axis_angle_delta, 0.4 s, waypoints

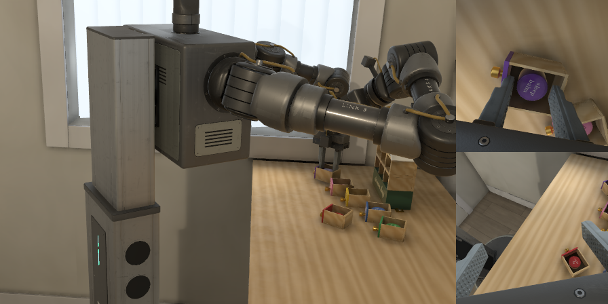R 392 -176 328, -10 78 -62, 99 12 -1, 110. L 653 132 52, 0 0 -100, 33 -94 0, 42. Base. Camera -557 -1207 693, 49 81 -32, 86 -51 4

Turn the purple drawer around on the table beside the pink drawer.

right position: 0.0 0.0 0.0
left position: -0.5 -1.1 0.0; rotation: 0.00 0.00 1.00 37.4; gripper: 5.4
base: 0.0 0.0 0.0
